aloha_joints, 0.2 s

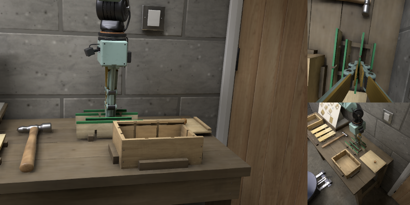R joints 27 50 92 0 38 -117, 789 -383 63, 0 0 -100, 100 0 0, 5. Torso joints 148. Camera -332 -217 389, 93 -26 -25, -26 -97 6
[0.468, 0.865, 1.611, 0.000, 0.665, -2.036, 0.03, 0.148]

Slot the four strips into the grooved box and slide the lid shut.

[0.468, 0.849, 1.608, 0.001, 0.682, -2.036, 0.00, 0.148]
